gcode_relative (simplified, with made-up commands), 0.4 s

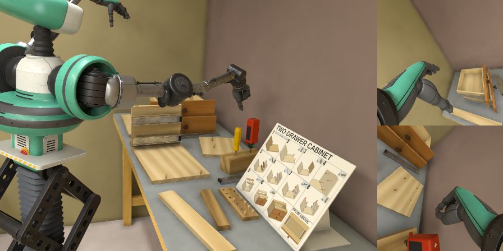R 750 -382 259, 27 -20 -94, 86 49 14, 0, tips 14 39 123, 19 50 125, 7 44 69, -10 41 61, -21 40 55. L 700 312 600, 34 -18 -92, -93 7 -36, 96, tips 15 12 123, 21 -106 124, 4 -106 125, -13 -107 122, -28 -104 102. Base. Camera -702 -1021 646, 81 51 -30, 55 -84 5

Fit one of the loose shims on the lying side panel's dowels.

M100 (base) -23.7 -78.9 2.8
